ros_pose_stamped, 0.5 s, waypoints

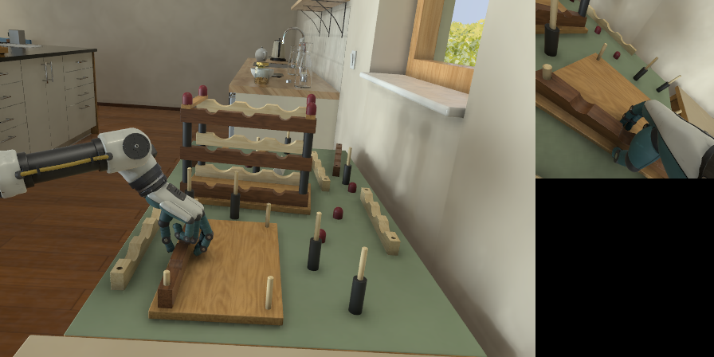R 511 -573 39, -1 -2 -100, 72 -70 0, 38, tips 15 20 124, 24 73 125, 7 74 125, -10 39 65, -21 39 59. Base. Camera 60 -1215 455, 69 65 -32, 70 -71 7
pose: {position: {x: 0.5113, y: -0.5725, z: 0.0392}, orientation: {x: 0.922, y: 0.388, z: -0.007, w: 0.006}}
gripper: {position: 0.0384}
thumb: {thumb_x: 0.0155, thumb_y: 0.0200, thumb_z: 0.1241}
index: {index_x: 0.0237, index_y: 0.0734, index_z: 0.1252}
middle: {middle_x: 0.0068, middle_y: 0.0735, middle_z: 0.1254}
ring: {ring_x: -0.0100, ring_y: 0.0395, ring_z: 0.0651}
little: {little_x: -0.0212, little_y: 0.0385, little_z: 0.0587}
base: {forward: 0.0000, left: 0.0000, turn_left: 0.000}

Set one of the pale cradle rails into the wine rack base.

pose: {position: {x: 0.5060, y: -0.5294, z: 0.0894}, orientation: {x: 0.922, y: 0.388, z: -0.003, w: 0.007}}
gripper: {position: 0.0386}
thumb: {thumb_x: 0.0157, thumb_y: 0.0193, thumb_z: 0.1241}
index: {index_x: 0.0237, index_y: 0.0735, index_z: 0.1252}
middle: {middle_x: 0.0068, middle_y: 0.0742, middle_z: 0.1254}
ring: {ring_x: -0.0101, ring_y: 0.0400, ring_z: 0.0655}
little: {little_x: -0.0213, little_y: 0.0395, little_z: 0.0598}
